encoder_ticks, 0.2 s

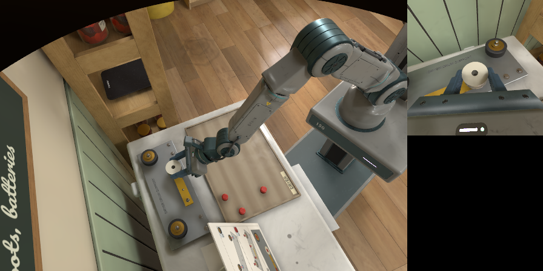R joints 19 43 -2 106 -151 24 -17, 675 -284 62, 66 -47 -59, -58 -81 0, 51. Torso joints 520. Base. Camera 799 108 919, -28 -42 -86, -75 66 -8
2269,2538,2026,3249,325,2323,1858,51,520,0,0,2048

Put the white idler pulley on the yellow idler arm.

2272,2546,2031,3249,321,2330,1862,41,521,0,0,2048
